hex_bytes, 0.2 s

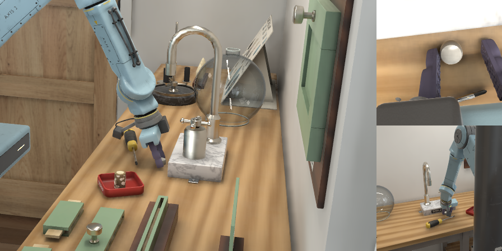R -36 558 1423, 36 93 -1, -4 0 -100, 43. Base. Camera 1415, 2 32 95, 100 -6 0

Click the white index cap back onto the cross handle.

800800800800800800C79800800800
